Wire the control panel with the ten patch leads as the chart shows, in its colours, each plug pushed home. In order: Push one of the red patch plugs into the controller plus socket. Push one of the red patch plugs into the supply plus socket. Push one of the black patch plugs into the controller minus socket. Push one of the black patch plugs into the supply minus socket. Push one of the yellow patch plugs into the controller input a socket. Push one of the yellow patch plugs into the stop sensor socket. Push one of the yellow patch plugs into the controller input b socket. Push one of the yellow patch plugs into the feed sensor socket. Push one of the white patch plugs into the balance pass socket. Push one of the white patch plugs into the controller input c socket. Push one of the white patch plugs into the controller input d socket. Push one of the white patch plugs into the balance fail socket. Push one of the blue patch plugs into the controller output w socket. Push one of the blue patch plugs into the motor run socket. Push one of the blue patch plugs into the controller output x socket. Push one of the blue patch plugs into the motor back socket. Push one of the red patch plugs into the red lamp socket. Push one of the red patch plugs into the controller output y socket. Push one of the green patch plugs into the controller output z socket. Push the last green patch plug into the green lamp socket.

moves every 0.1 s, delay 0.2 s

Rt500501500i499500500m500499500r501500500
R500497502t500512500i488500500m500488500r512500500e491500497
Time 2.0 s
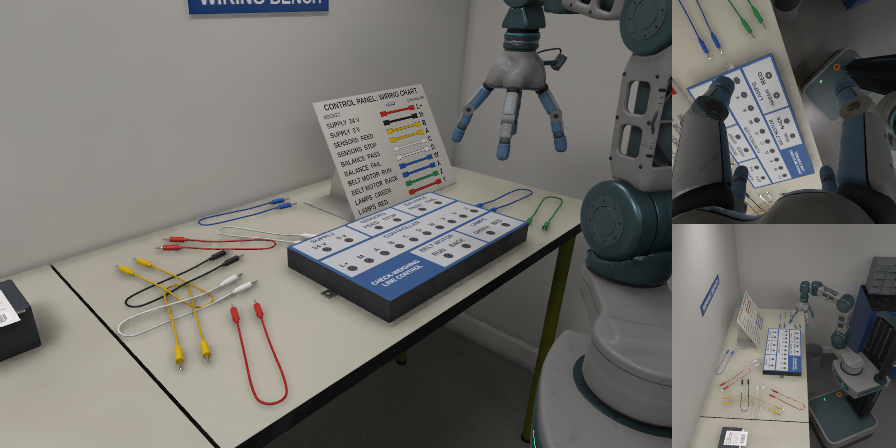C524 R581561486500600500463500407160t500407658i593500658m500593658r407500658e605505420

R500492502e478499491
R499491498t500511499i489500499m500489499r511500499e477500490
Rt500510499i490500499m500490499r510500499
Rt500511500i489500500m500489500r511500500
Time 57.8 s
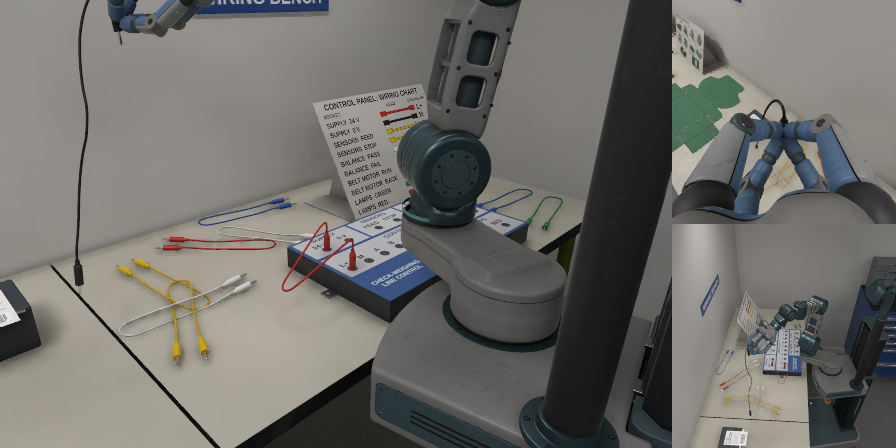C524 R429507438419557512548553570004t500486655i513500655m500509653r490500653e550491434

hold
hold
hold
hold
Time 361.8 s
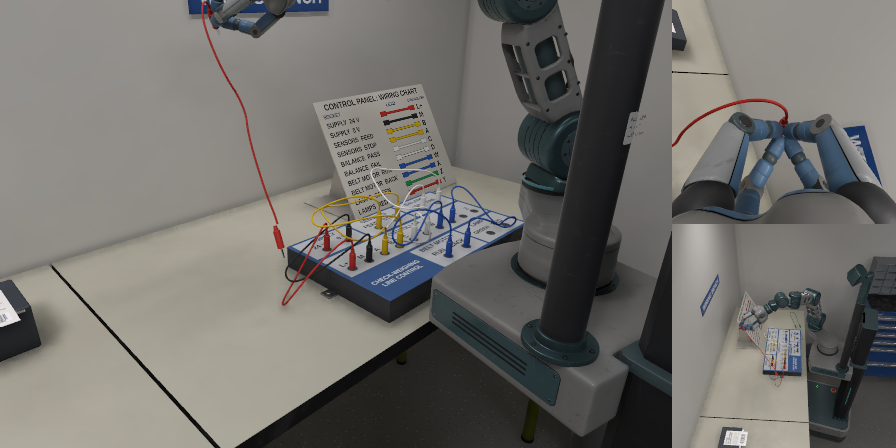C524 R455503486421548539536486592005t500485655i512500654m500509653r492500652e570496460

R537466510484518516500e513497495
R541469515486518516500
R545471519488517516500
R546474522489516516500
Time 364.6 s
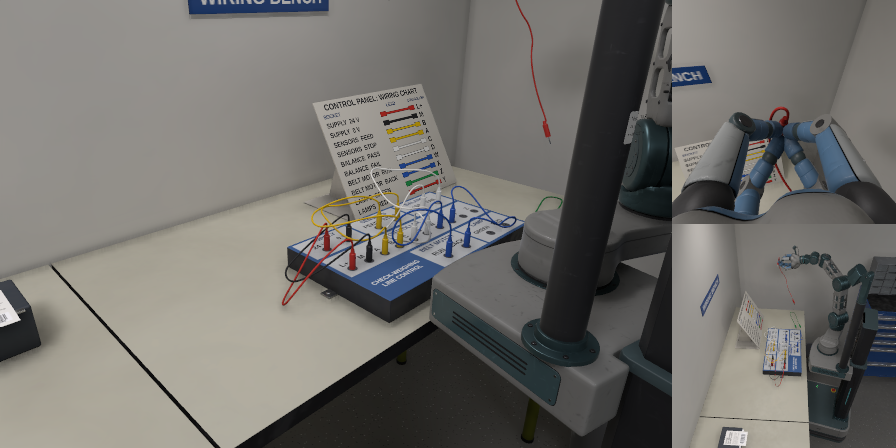C524 R610493571456532584573567513005t500485655i511500654m500509653r492500652e634492454

R517564506494500497500t500520488i472500480m500475482r523500483e510507504
R508561502495500497500t500522486i469500476m500472478r527500479e504504500
R502550500495500497500t500523485i468500474m500470476r528500477
R501535499
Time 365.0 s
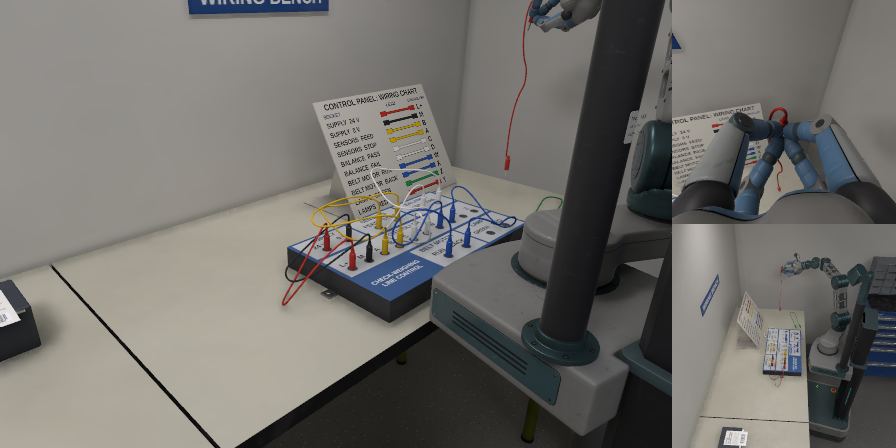C524 R621518576456541580576565508005t500485655i512500654m500509653r492500652e639495457

R500523499r528500478
R500513499t500522486i470500477m500473479r525500480
Rt500517491i477500484m500480486r519500487
Rt500511494i485500490m500488492r511500493
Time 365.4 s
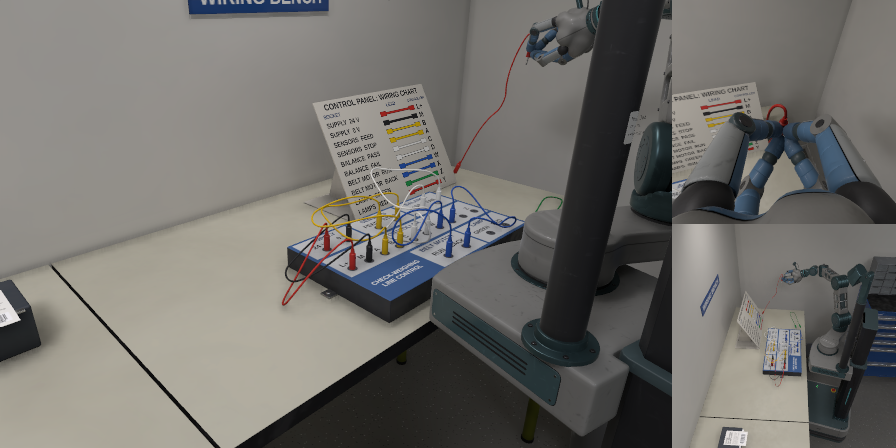C524 R622533575457545579577563506005t500485655i511500654m500509653r492500652e639496457

R499500500499500500500t500509495i487500492m500490494r508500495
Rt500509496r509500495
hold
hold
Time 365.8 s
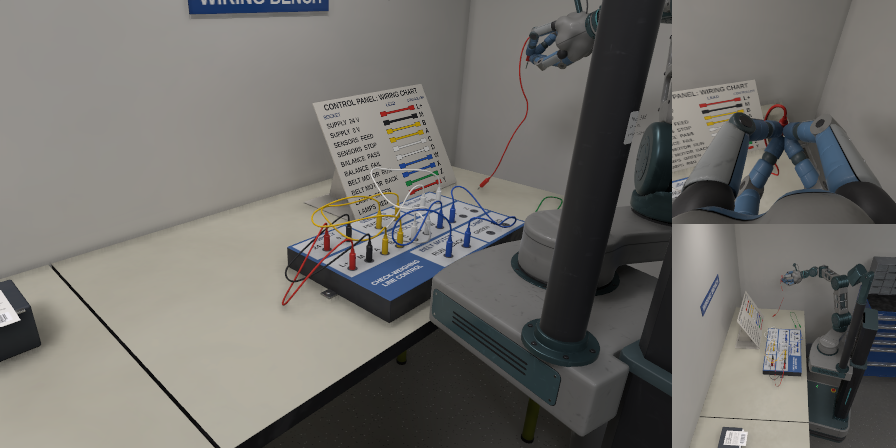C524 R622533575457545578577563506006t500485655i512500654m500510653r491500653e639496457

hold
hold
hold
hold
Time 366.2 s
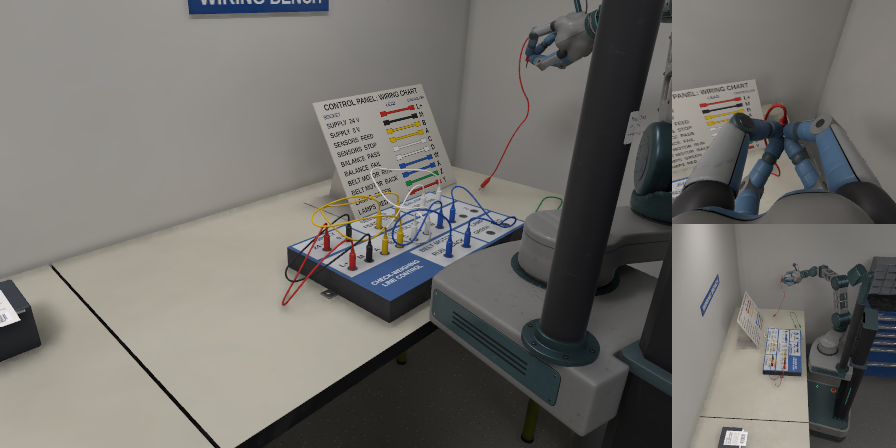C524 R622533575457545578577563506006t500485655i512500654m500510653r491500653e639496457

hold
hold
R497507491499498499500
R494515480498495498500
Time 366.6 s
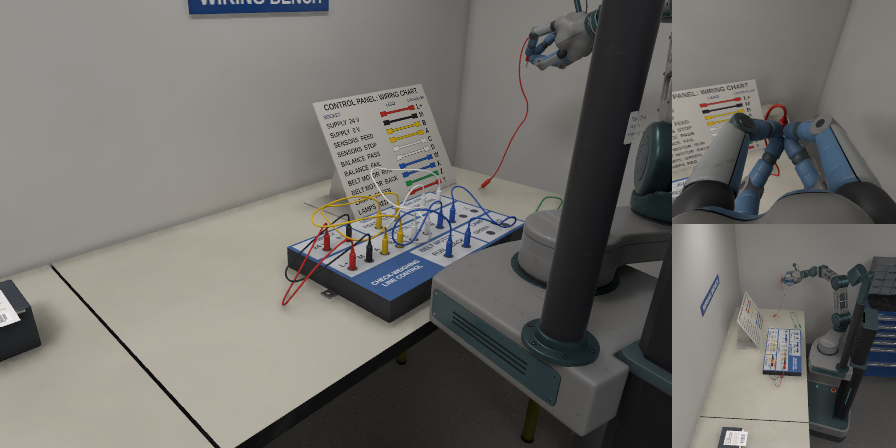C524 R622533575457545578577563506006t500485655i512500654m500510653r491500653e639496457

R490523469497493497500
R487528463496491497500t500511495i485500491m500487493r512500493
R486531460496489497500
R486532459496489497500t500513493i481500488m500483490r516500490
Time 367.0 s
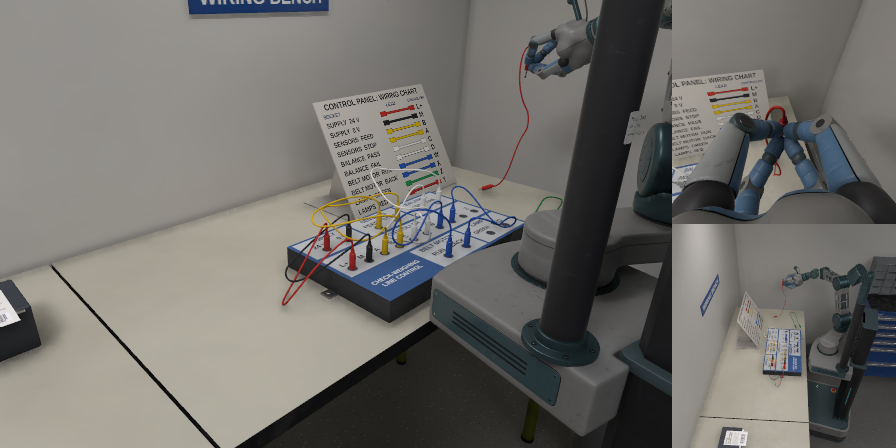C524 R618541566453549573579561510006t500485655i512500654m500510653r491500653e639494451

R486532459497488497500t500516490i477500484m500480486r519500487
R486531459497488497500t500518489i473500481m500476483r523500484
R486530460497487497500t500521486i470500477m500473479r526500480
R486529461498486497500t500523484i467500474m500470476r528500477
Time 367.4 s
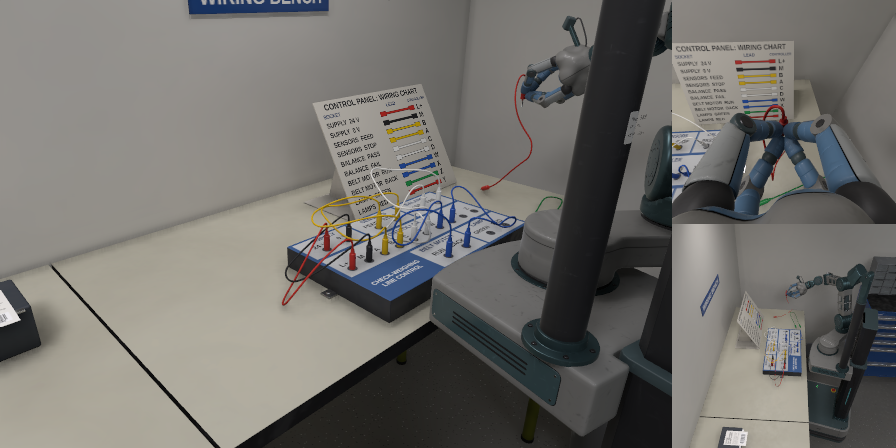C524 R612555548444554563579558520005t500485655i512500655m500509653r491500653e639494445

R486529461499485498500
R487528461499484498500
R487528461500484498500
R487529462501484498500
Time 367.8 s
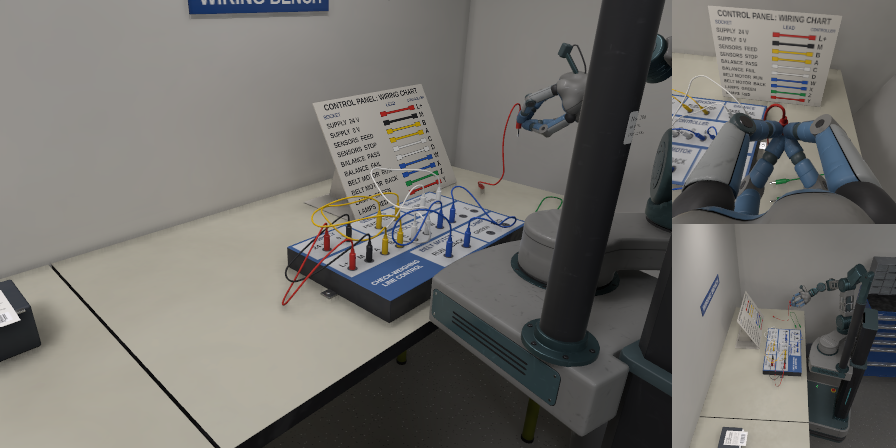C524 R606567530435558549575556535005t500485655i512500654m500509653r492500652e641494443

R487531463501484499500
R500500500500500500500
hold
hold
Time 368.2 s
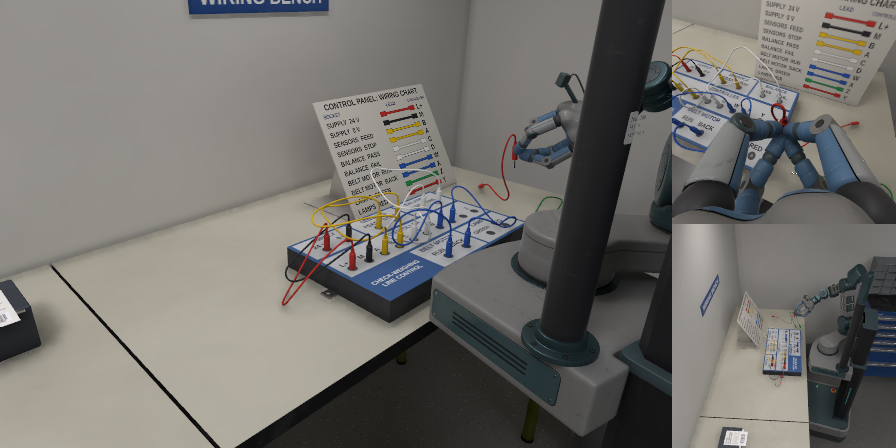C524 R601579515427558536568554551005t500485655i512500654m500509653r492500652e642496444

hold
hold
Rt500523485m500471477r527500478
Rt500518489i475500482m500478484r520500485
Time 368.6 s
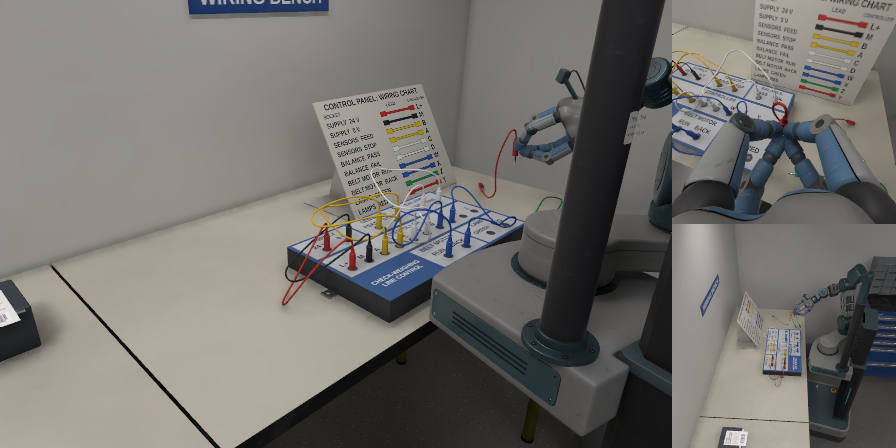C524 R602575519429558540571554546005t500485655i512500654m500509653r492500652e642495444

Rt500513493i482500488m500485490r513500491
Rt500509495i487500492m500490494r508500495
hold
hold
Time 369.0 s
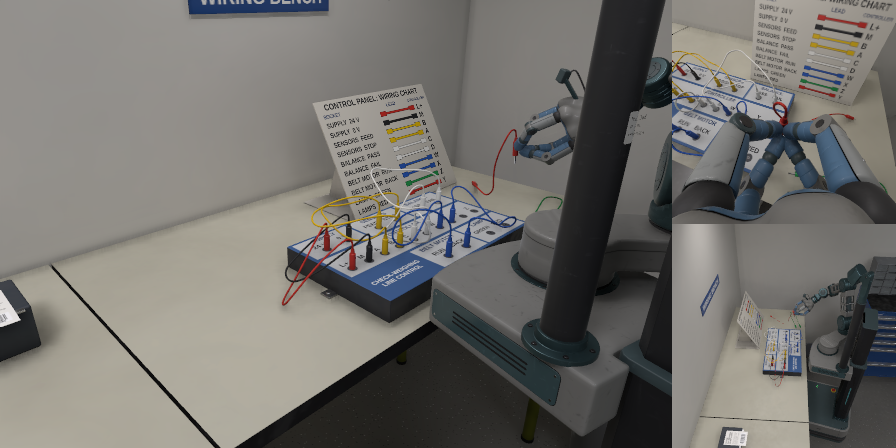C524 R602575519429558540571554546006t500485655i512500655m500510653r491500652e642495444

hold
hold
hold
hold
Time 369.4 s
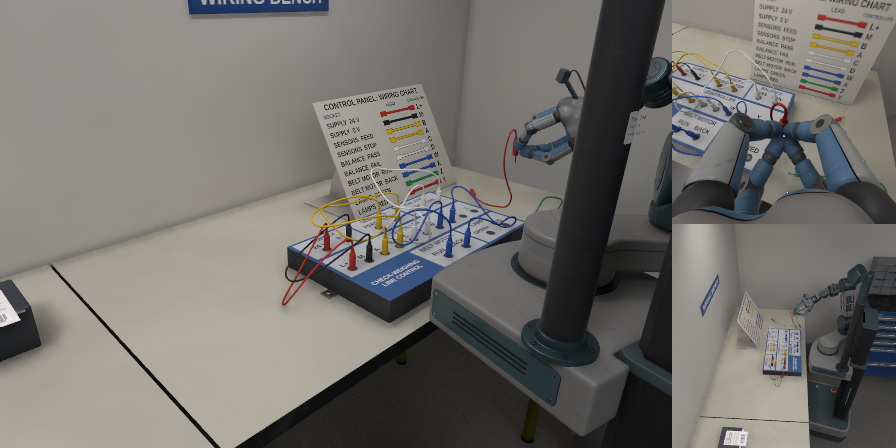C524 R602575519429558540571554546006t500485655i512500655m500510653r491500653e642495444

hold
R501504498500495498500
R502509495499489496500
R501518491499484496500
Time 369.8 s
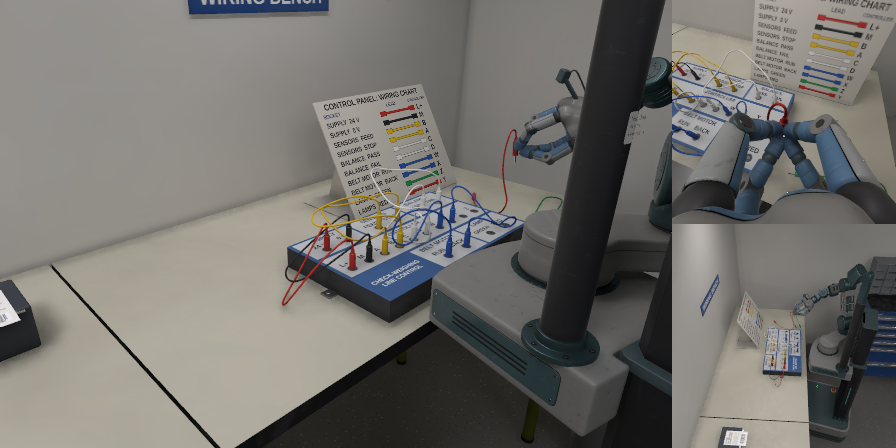C524 R602575519429559539570553547006t500485655i512500655m500510653r491500653e642495445

R499526488500480496500t500511495i485500491m500487492r511500493
R496528485500478498500t500513493i481500488m500483489r515500490
R492527483500477500500t500516491i477500484m500479486r519500487
R489526482501478503500t500519489i474500481m500476483r522500484
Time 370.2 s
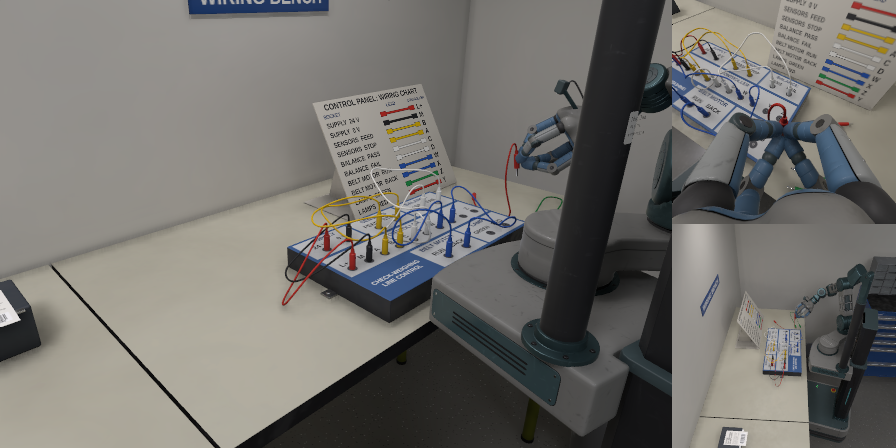C524 R602584514425563521559550563006t500485655i512500655m500510653r491500653e646500455

R488525482502479504500t500521486i470500477m500473479r525500480
R489521485502483505500t500523485i467500474m500470476r528500478e506521521
R491518489501489504500
R495515493500495502500
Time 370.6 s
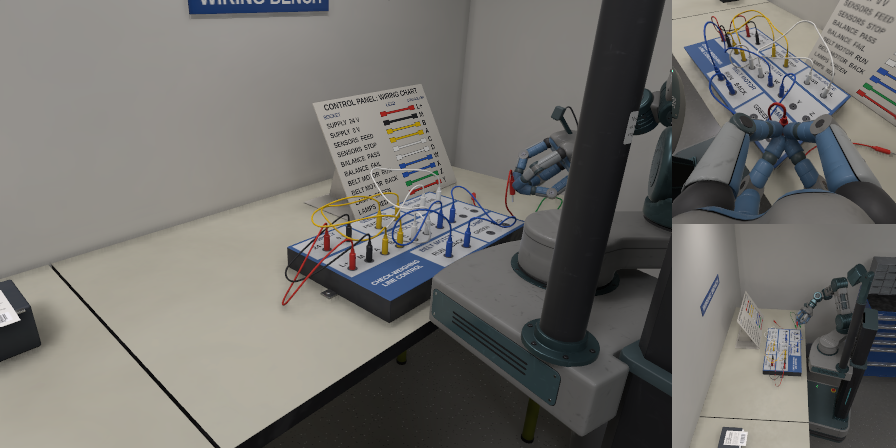C524 R598595506420559497534550580005t500485655i512500654m500509653r492500652e650509467

R498512499t500519488i473500480m500476482r522500484
R500508501t500514492i481500487m500483489r514500491
R501504500500500500500t500509495i487500492m500490494r508500495
hold
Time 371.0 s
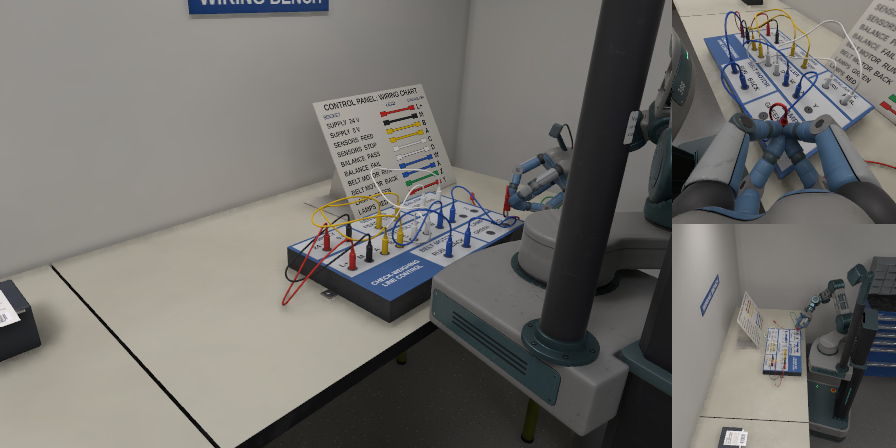C524 R596601504418557492527551582006t500485655i512500654m500509653r492500652e651513471

R500500500
hold
hold
hold
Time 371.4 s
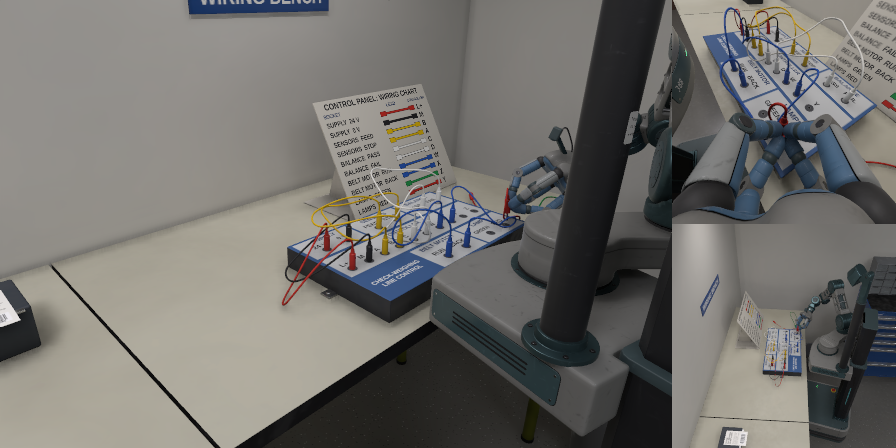C524 R596601504418557492527550582006t500485655i512500655m500510654r491500653e651513471

R499504500
R498507500
R499508500
R500507500501500500500
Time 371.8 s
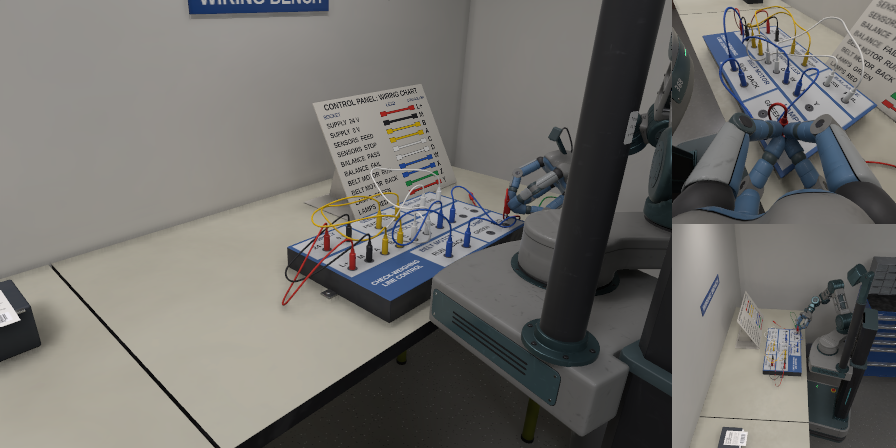C524 R596603504418557492527550582006t500485655i512500655m500510654r491500653e651514472

R500505500
hold
hold
hold
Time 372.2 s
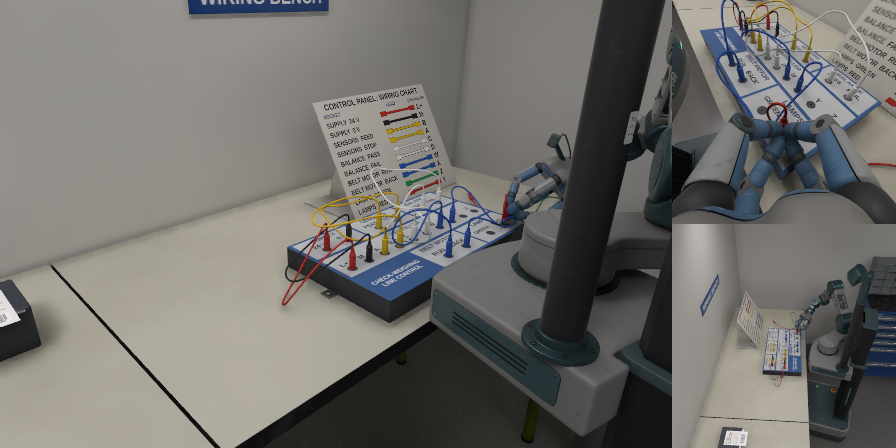C524 R595605504418557492526550583006t500485655i512500655m500510654r491500653e651515472

R502502500500500497500
R504503499500500496500
R504504499500500495500t500512494i483500489m500485491r513500492
R502505499500500495500t500515492i479500486m500481488r517500489
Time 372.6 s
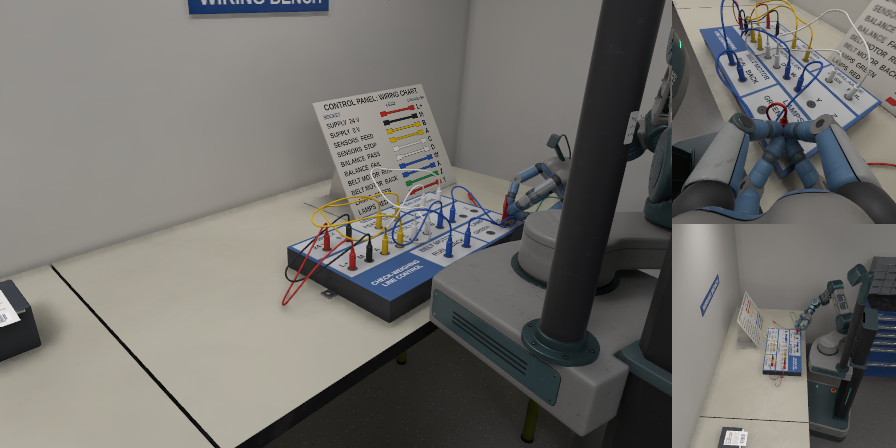C524 R596605504419559492528549583006t500485655i512500655m500510654r491500653e651514472

R500506500500500494500t500517490i475500483m500478484r521500486
R499504500500501495500t500520488i471500479m500474481r524500483
R500503500t500522485i468500475m500471477r526500479
Rt500523485i467500474m500470476r528500478
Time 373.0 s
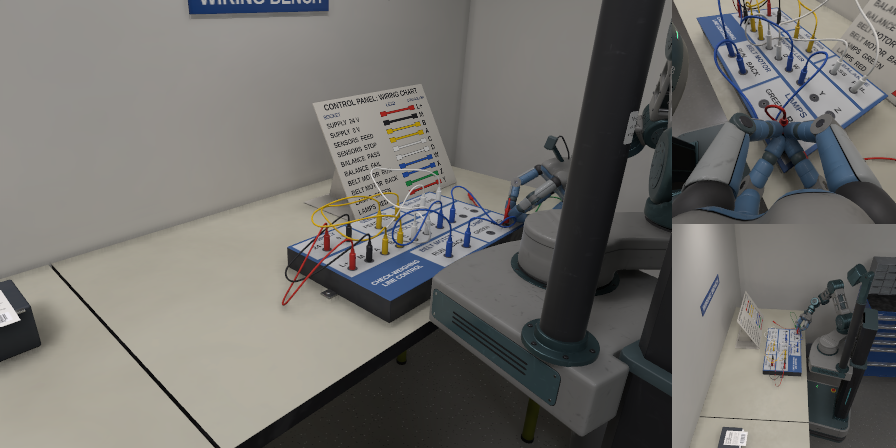C524 R597607504424564492531547583006t500485655i512500655m500510653r492500652e648512470

hold
Rr527500478
hold
R500501500
R500500500
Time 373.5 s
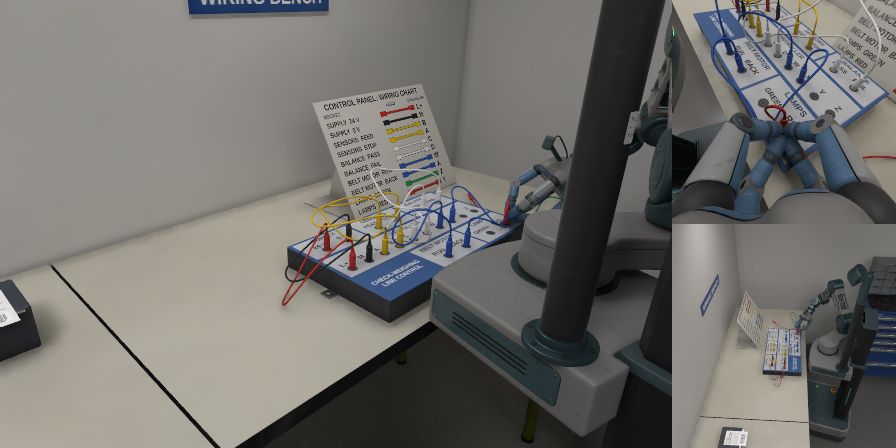C524 R597607504424565493532547583005t500485655i512500655m500509653r493500652e648512470

R500498500
R500497500
R500498500500500499500t500519488i473500480m500476482r521500484
R500499500t500514493i480500487m500483489r514500491
Rt500516491i477500484m500480486r517500488
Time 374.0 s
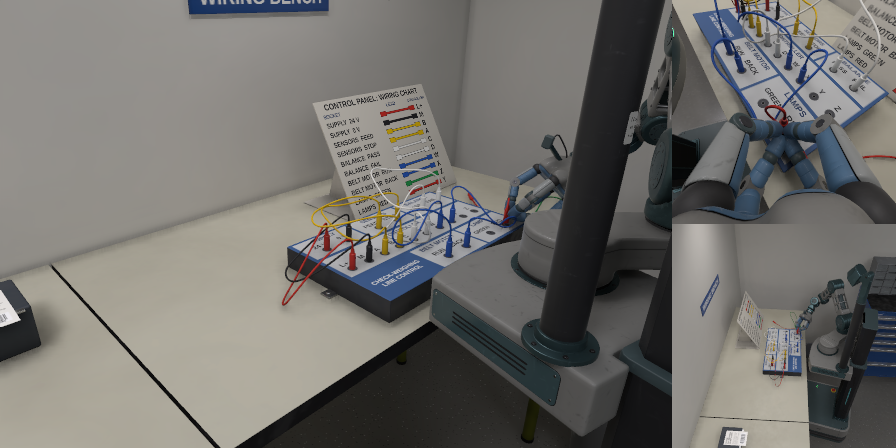C524 R597607504425565493532547582005t500485655i512500655m500509653r493500652e648511469

Rt500511494i484500490m500487492r511500493
Rt500509495i487500492m500489493r508500495
R501502500t500510494i485500490m500487492r510500493
R501504500t500513493i481500488m500483489r515500491
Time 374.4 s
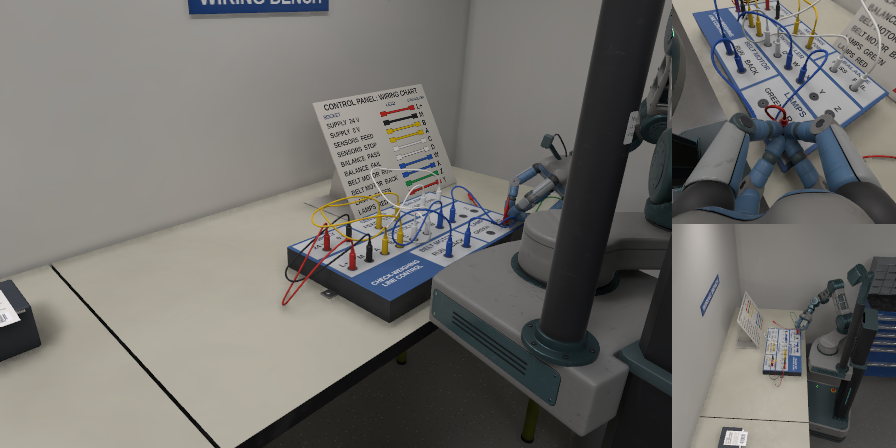C524 R596606504425566493533546582006t500485655i512500655m500510653r492500652e648511469

Rt500510495i484500491m500487492r511500494
Rt500513493i480500488m500483489r515500491
R500501500t500516491i477500484m500479486r518500487
R499500500t500517490i475500483m500478484r520500486
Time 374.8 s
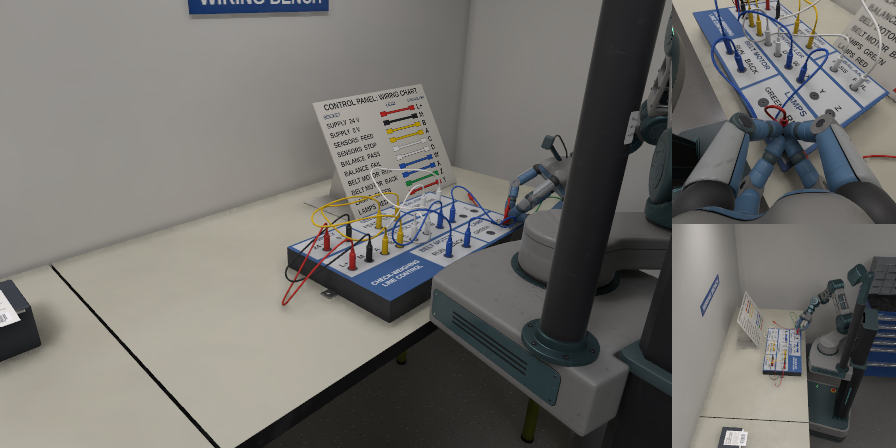C524 R597607504425565493532546582006t500485655i512500655m500510654r492500653e648511470

Rt500512494i482500489m500485490r513500492
Rt500500499i498500498m500501499r497500501
R500497500t500493502i510500503m500512504r486500505
R499494500500500497500t500491503i512500503m500513504r485500505
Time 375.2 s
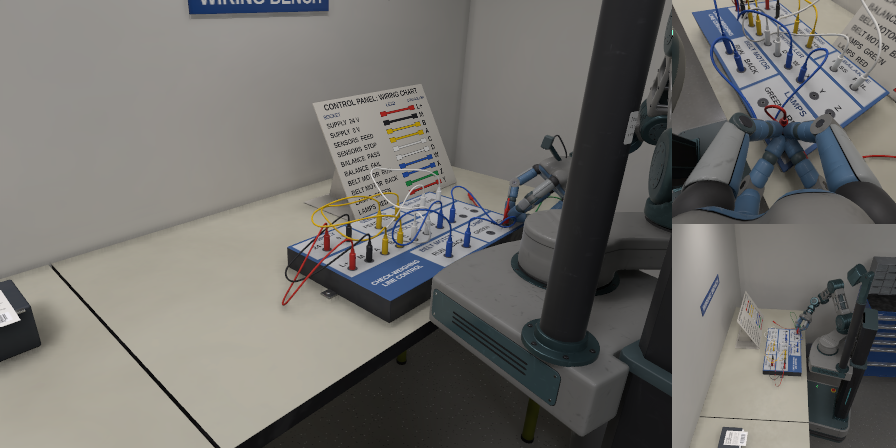C524 R597607504425565493533546582006t500485655i512500655m500510653r492500652e648511470

R495490499501499484500t500491503i513500503m500510503
R491489498503499470500t500494502i507500502
R489489497504500463500t500499500i502500500
R490490497504500461500t500502499i499500500r499500500
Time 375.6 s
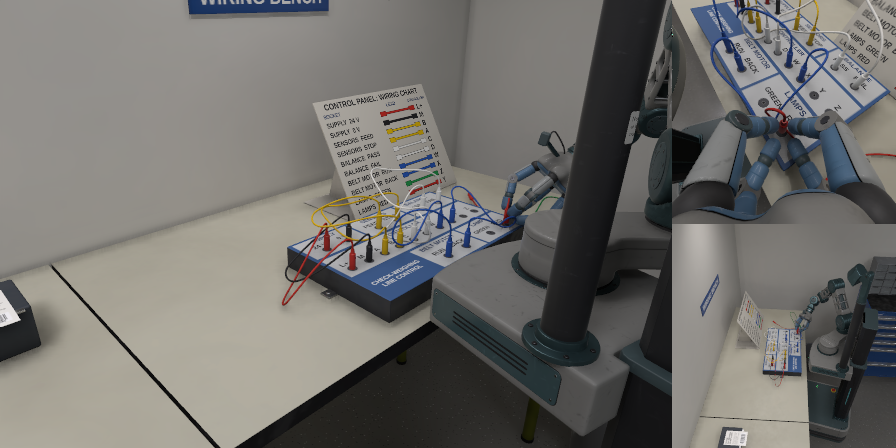C524 R596605503436576493539540583027t500476658i524500657m500522657r478500657e638501461

R490493498504500461500t500507497i491500496m500491497r509500497
R490495499504500463500t500505500i495500500m500496500r505500500e470493491
R493496500503501476500t500504501m500496501
Rt500502501i499500501m500498501r502500501
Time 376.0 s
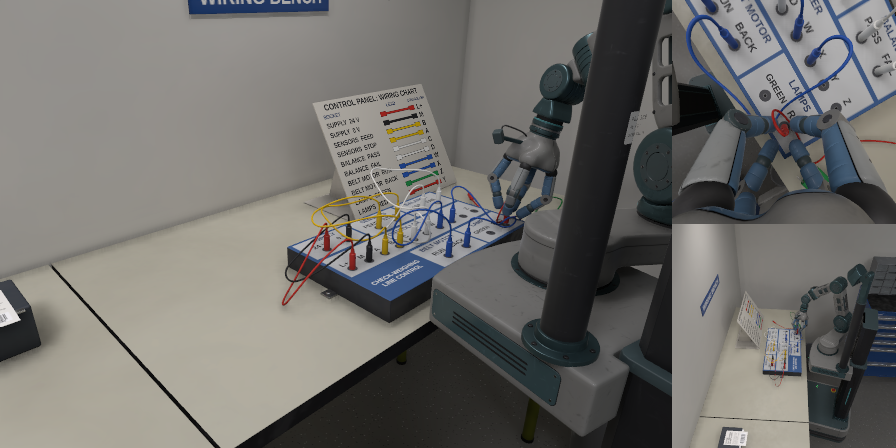C524 R593602502486599498552509585022t500479656i521500656m500520656r480500656e623493451

R500500500501500498500t500505501i497500501m500497501r504500501
Rt500505500i496500500m500495500
Rt500505500i496500500m500495500r505500500
Rt500506500i495500500m500495500r505500500
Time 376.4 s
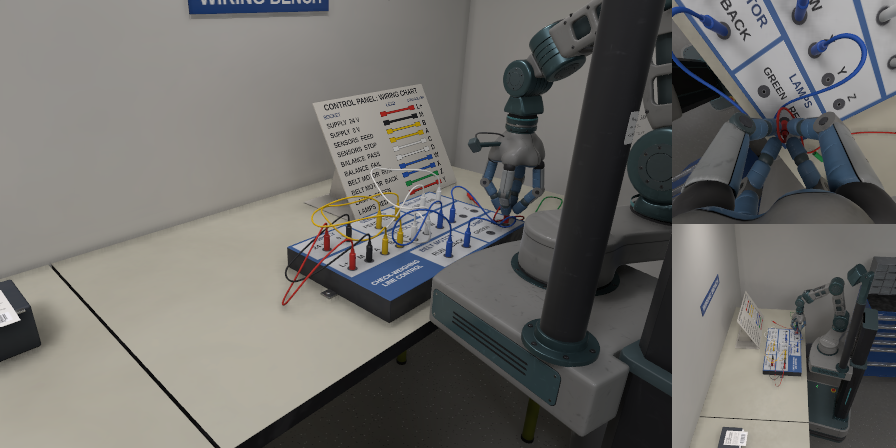C524 R592601502500600500554500584014t500484658i518500657m500517657r484500658e621493451

Rt500506500i495500500m500495500r506500500
Rt500501499i495500500m500500499r505500500
Rt500507496i492500496m500491495r509500495
R500501500500503500500t500509496i490500495m500489495r510500495
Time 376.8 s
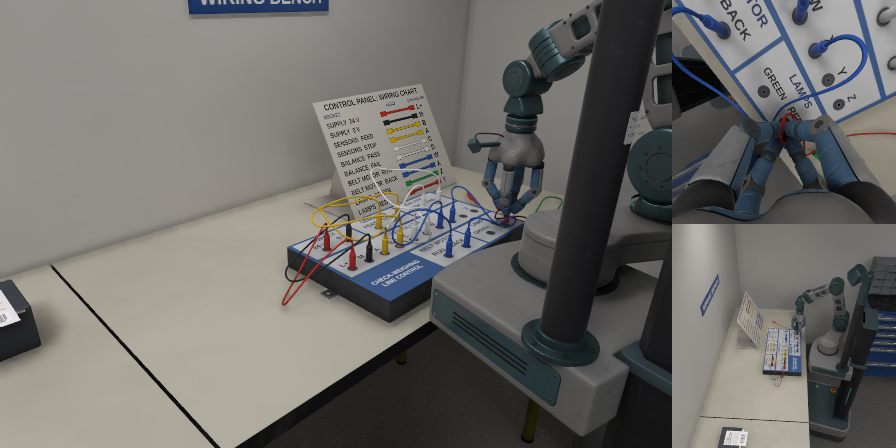C524 R592601502500600501554499584006t500488659i514500658m500513659r488500658e621493451

R500501500500522500500
R500500500500542500500
R500501500500551500500i492500496
R500501500500553500500
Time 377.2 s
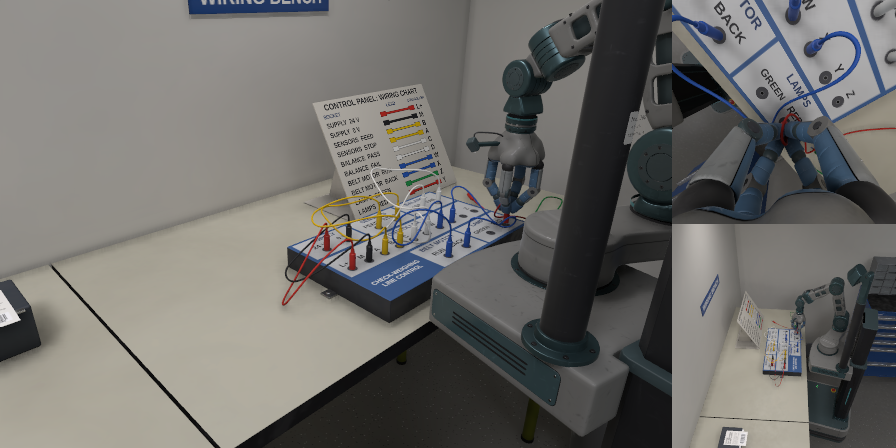C524 R592601502500600501571499571003t500491658i512500658m500512658r491500657e621493451

R500501500500553501500
R500501500500553501500e498504497
R501501500500553500500
R500501500500549500500
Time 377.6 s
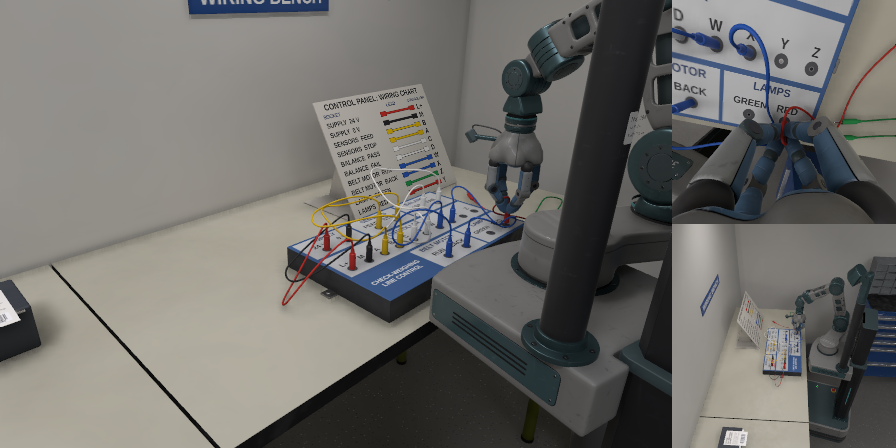C524 R592601502500600501600500501002t500491658i512500658m500512658r491500657e620494450

R500504501500531500500
R501506500
R501507499500502500500
R501509500
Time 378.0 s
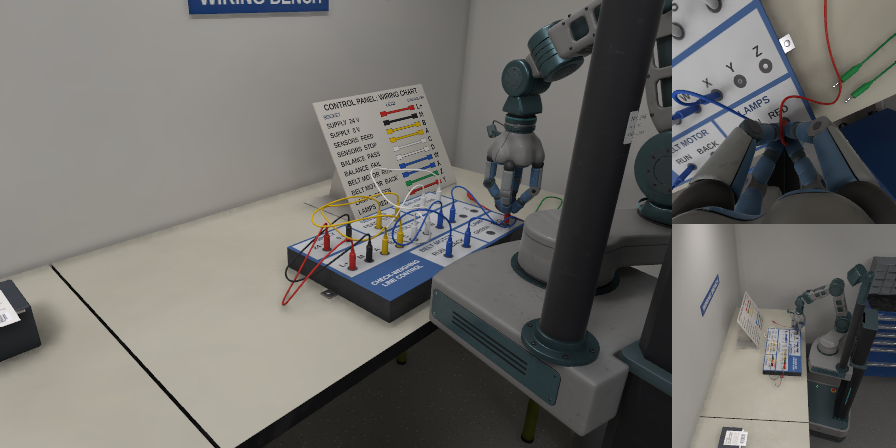C524 R592601503500600500585500447002t500491658i512500657m500512658r491500657e620494450

R501511500
R501511500
hold
hold
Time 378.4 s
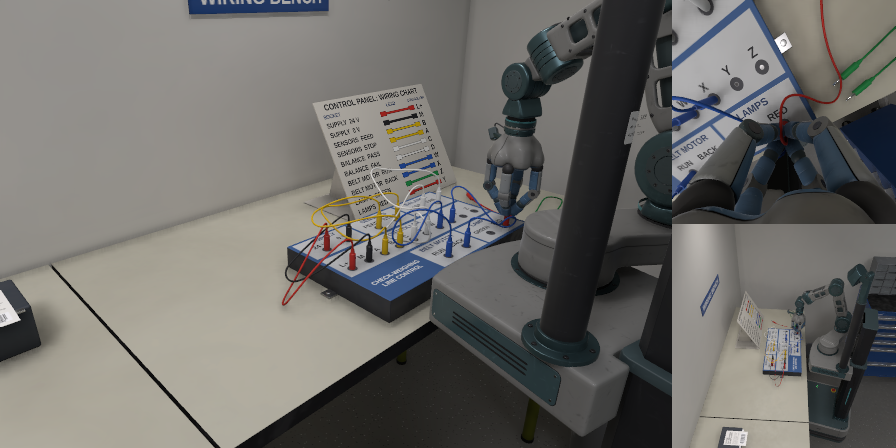C524 R592602503500600501584500446002t500491658i512500657m500512658r491500657e619495451

hold
hold
hold
hold
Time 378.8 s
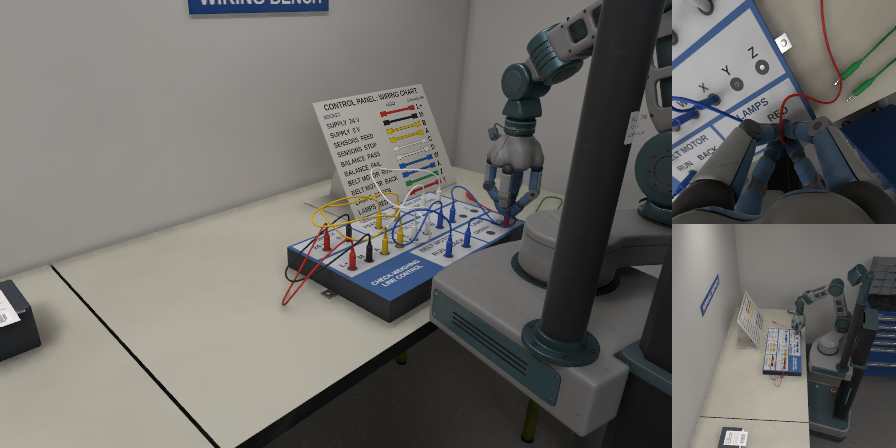C524 R592603502500600501584500446002t500491658i512500657m500512658r491500657e619495451

R501504499r507500496
R501501499t500503498i495500497m500493496r504500497
R501501500t500493499i504500499m500503498r494500499
R501501500t500488500i509500500m500509499r488500500
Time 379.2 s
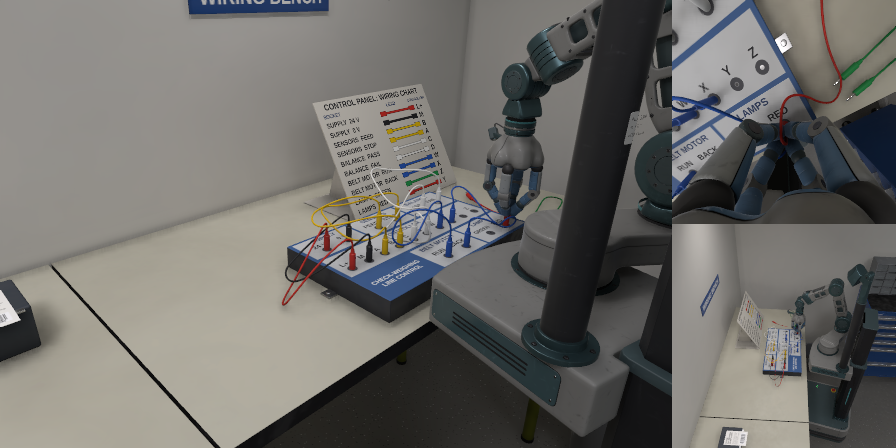C524 R592602502500600501584500446002t500491658i512500657m500512658r491500657e619495450

Rt500488500i509500500m500510500r488500501
Ri507500501r491500501
Rt500497500
R500499500t500498500i503500500m500503500r497500500
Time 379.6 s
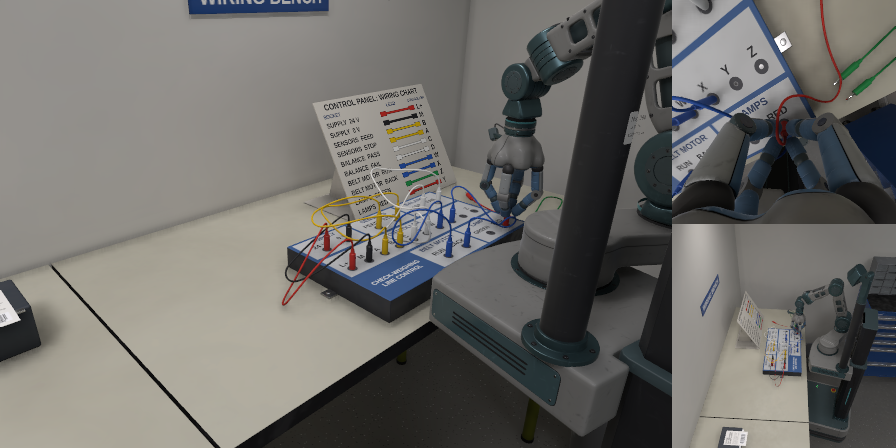C524 R592603502500600500584500446021t500479657i520500657m500520657r480500657e619495451

R500496500i502500500
R500492500m500501500r499500500
R500486500
R500480500
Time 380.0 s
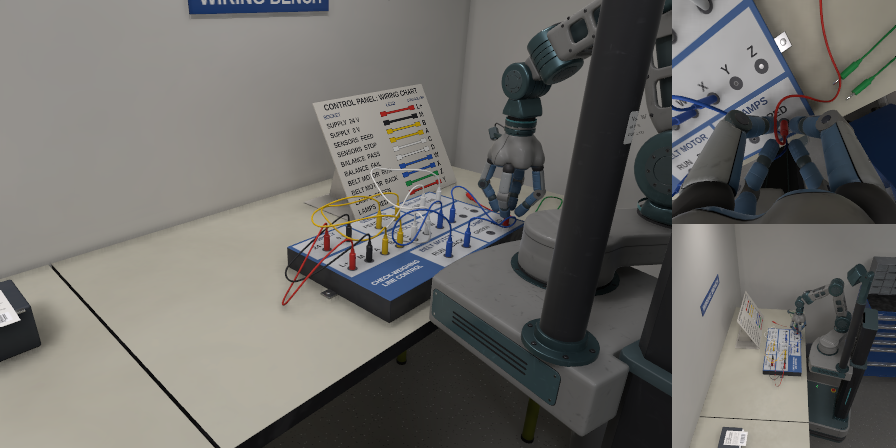C524 R592601502500600500584500446028t500477657i523500657m500523657r477500658e620494450

R500474500
R500470501500499500500i499500500m500499500r501500500
R500470503501495500500t500505498i492500497m500492497r508500497
R500473507501490500500t500502500i498500500m500498500r502500500
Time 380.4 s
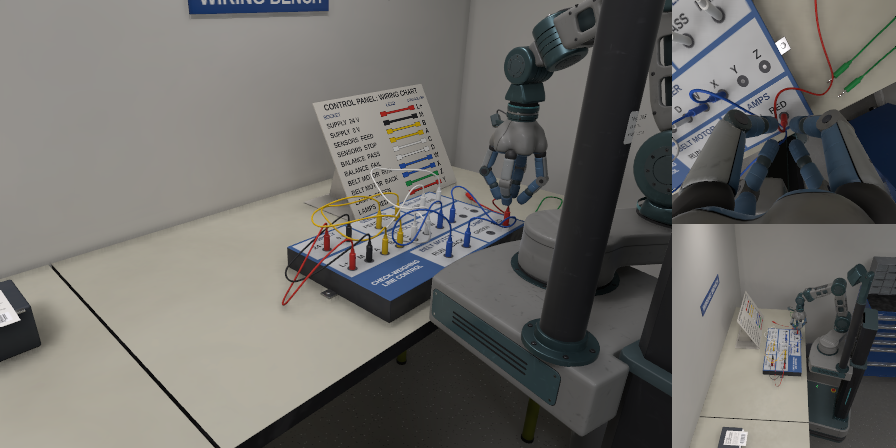C524 R592592502500600501585500447028t500477657i523500657m500523657r477500658e623492445

R500477514503482499500t500506497i492500496m500491496r509500496
R499481522505474499500t500498501i502500501m500502501r498500501
R499487527506470499500t500504498i494500497m500494497r507500497
R500495528506469498500t500507497i489500495m500489495r511500495
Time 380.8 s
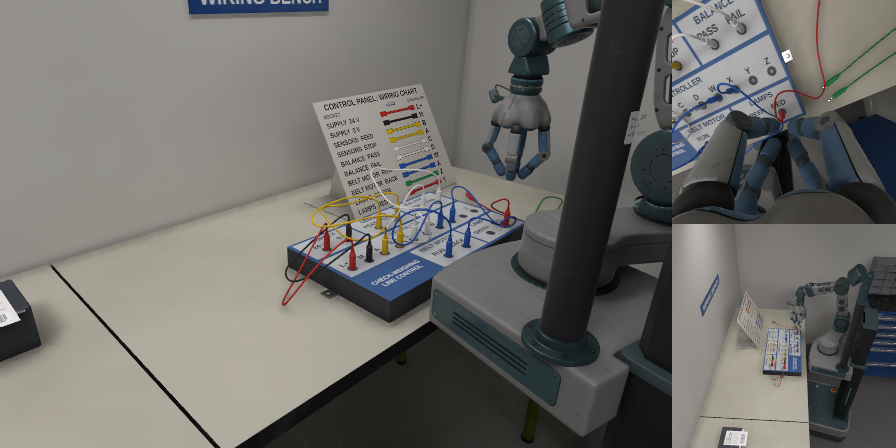C524 R592581507500600505594502465018t500481656i518500655m500518655r483500656e624491444

R500500529506468497500t500509496i486500493m500486493r514500493
R499502528507468496500t500495502i507500503m500506503r493500503
R499503527508469496500t500493504i510500505m500510505
R500503526508469495500
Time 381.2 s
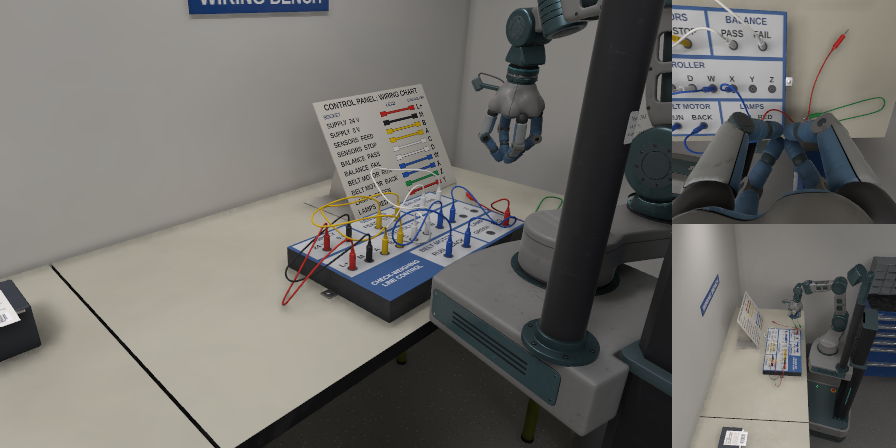C524 R592578519499599513599500511006t500487653i511500652m500511653r490500653e623492450

R500502525507468494500e495505509
R499503525507468493500
R500503524508469493500
R500503524508469492500
